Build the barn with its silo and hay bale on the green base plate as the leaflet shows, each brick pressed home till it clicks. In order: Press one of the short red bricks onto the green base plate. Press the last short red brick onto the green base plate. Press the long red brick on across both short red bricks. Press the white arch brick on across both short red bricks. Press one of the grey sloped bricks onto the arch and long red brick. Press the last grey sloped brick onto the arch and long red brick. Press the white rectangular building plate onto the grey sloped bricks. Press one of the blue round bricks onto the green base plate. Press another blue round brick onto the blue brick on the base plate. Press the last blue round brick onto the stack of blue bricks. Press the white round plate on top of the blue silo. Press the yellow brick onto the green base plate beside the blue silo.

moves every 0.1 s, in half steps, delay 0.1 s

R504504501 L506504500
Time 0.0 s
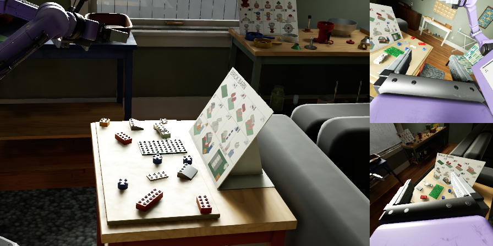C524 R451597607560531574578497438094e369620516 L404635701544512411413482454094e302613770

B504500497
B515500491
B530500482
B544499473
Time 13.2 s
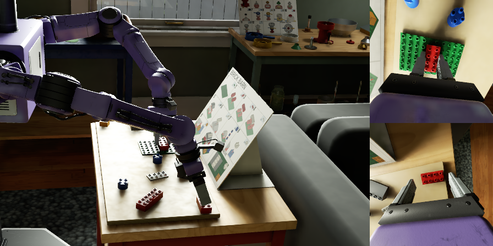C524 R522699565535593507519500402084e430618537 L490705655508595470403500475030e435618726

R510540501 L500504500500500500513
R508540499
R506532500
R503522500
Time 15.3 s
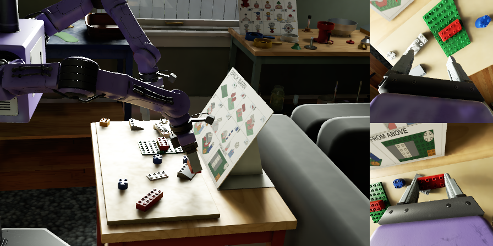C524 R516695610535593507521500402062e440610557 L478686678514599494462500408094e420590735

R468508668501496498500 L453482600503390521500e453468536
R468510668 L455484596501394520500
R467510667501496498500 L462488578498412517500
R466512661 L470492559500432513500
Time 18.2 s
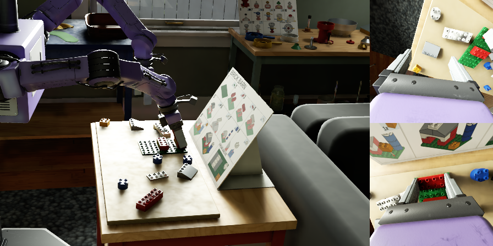C524 R506704659535593509525500403062e447618590 L467681699500600500543500410094e410586744

R500544500498500506500
R500542500
hold
hold
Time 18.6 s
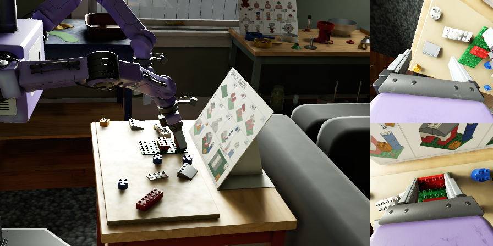C524 R506705659535593509525500403062e447619590 L467681699500600500543500410094e410586744

hold
R498522499500500503500
R498508499502500501500
R498504499
R500504500500500500513
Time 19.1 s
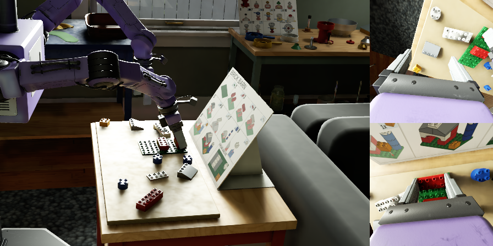C524 R506705659535593509525500403062e447618590 L468682699500600500543500410094e410586744

hold
hold
hold
R499500502
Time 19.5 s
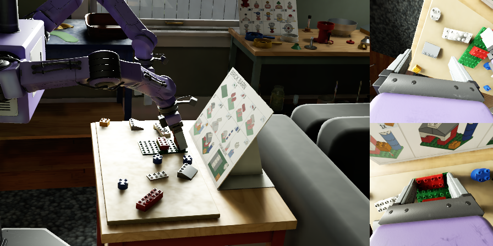C524 R506705659535593508525500403075e447618590 L468682699500600500543500410094e410586744

R498490499
R498476496
R494458479500494500500
R490448457500488500500
R481452418502480501500
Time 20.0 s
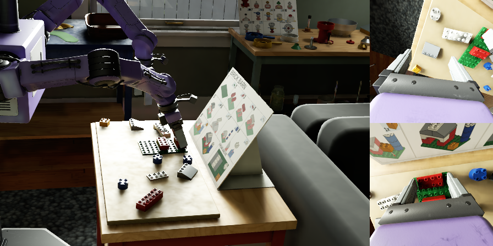C524 R505700658535593509526499403075e447614586 L468682699500600500543500410094e410586744

R472466383500472503477
R465480356500466503500
R460486344499460502500
R458490340499458502500
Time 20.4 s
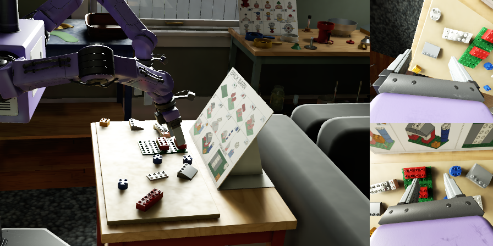C524 R502695640533593514540500408052e442609564 L468682699500600500543500410094e410586744

R458492340499458502500
R458498340500458503500
R458504337500458503500
R458510337499460502500
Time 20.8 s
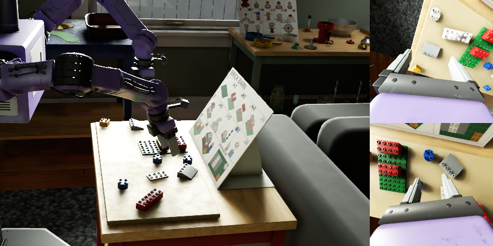C524 R496693615528594521560500420052e430609541 L468682699500600500543500410094e410586744

R458514337499460502500
R458518337499458502500
R458520340497458503500
R461524350497462503500
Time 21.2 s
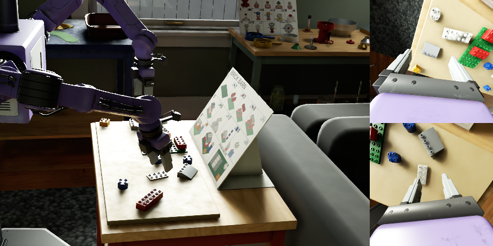C524 R489694589523594526576500435052e413615524 L468682699500600500543500410094e410586744

R466526368499466502500
R475526404499474502500
R483524437
R492518467499492502500
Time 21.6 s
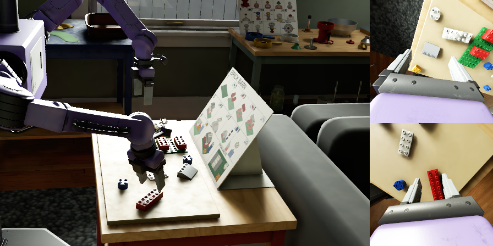C524 R485697570518594529586500449052e403621518 L468682699500600500543500410094e410586744

hold
hold
R500504497
hold
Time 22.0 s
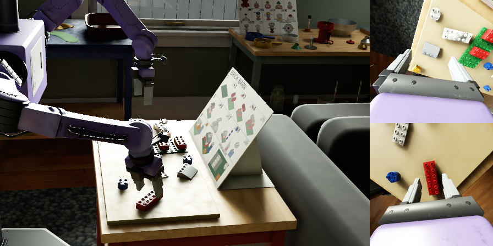C524 R484699567516594530587500451052e402622517 L468682699500600500543500410094e410586744

hold
R502508501
R500516503
R502530504
R503540505
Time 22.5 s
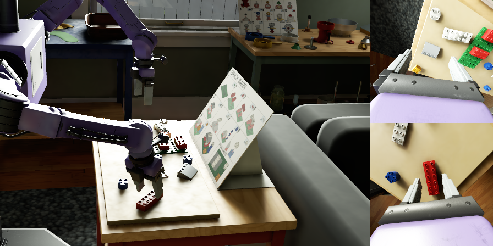C524 R484700567516594529587500451052e403622518 L468682699500600500543500410094e410586744

R503540505
R503532505
hold
R499510502500500500466
